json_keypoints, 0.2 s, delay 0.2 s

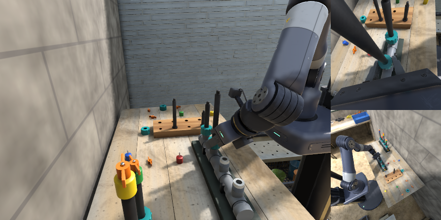R 448 187 95, 28 -60 -75, -90 -43 0, 37. Base. Camera 628 636 401, -7 -92 -39, -99 10 -4
{"arm": {"points": [414.6, 259.1, 184.4, 474.0, 199.1, 94.6, 422.7, 174.9, 94.7]}, "base": [0.0, 0.0, 0.000]}

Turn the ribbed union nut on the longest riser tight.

{"arm": {"points": [467.3, 264.6, 184.1, 474.7, 181.3, 94.7, 427.2, 191.0, 94.9]}, "base": [0.0, -0.1, 0.000]}
